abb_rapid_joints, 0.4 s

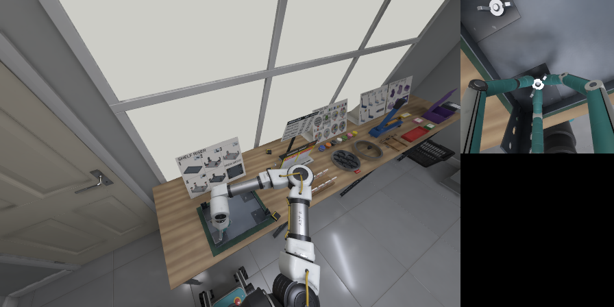R joints 117 44 -114 121 -81 73 39, 406 -101 27, -4 4 -100, -83 -55 1, 12, tips 0 -12 199, 12 7 199, -10 6 199. Torso joints 243. Base. Camera 169 -42 960, 59 -29 -75, -44 -90 0
MoveAbsJ [116.7,44.0,-113.8,120.9,-81.0,72.9,38.9], vmax, fine, tool0;
g_MoveTo 12.1;
Set_thumb [0.0,-11.8,199.3];
Set_index [12.1,7.2,199.3];
Set_middle [-9.6,6.2,199.1];
Set_torso [242.6];
Set_base [0.0,0.0,0.0];

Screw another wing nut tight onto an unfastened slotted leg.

MoveAbsJ [116.4,43.5,-115.2,120.5,-81.4,71.8,43.7], vmax, fine, tool0;
g_MoveTo 0.0;
Set_thumb [1.0,0.3,195.3];
Set_index [-1.5,-5.7,193.3];
Set_middle [-1.2,-0.7,195.9];
Set_torso [246.0];
Set_base [0.0,-0.1,0.0];
